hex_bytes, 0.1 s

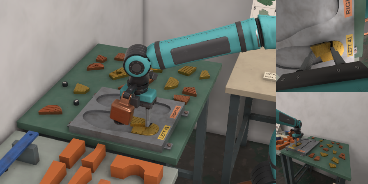R -6 882 1262, 0 100 0, 92 0 -38, 56. Camera 930, 0 52 85, 100 1 0

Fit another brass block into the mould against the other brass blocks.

80481980280080080093D
